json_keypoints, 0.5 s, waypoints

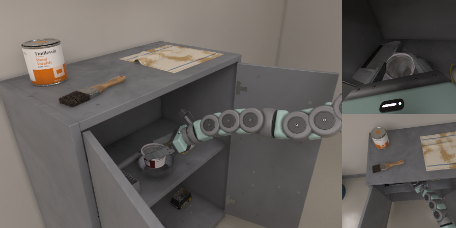R 711 296 133, 77 39 -50, 45 -89 0, 85. Base. Camera 101 855 695, 60 -66 -45, -74 -67 -3
{"arm": {"points": [618.5, 249.1, 193.2, 687.9, 342.7, 133.6, 734.8, 249.2, 133.3]}, "base": [0.0, 0.0, 0.000]}

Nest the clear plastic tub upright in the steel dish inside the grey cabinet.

{"arm": {"points": [648.2, 220.4, 189.4, 724.4, 307.8, 129.2, 763.6, 212.3, 128.9]}}
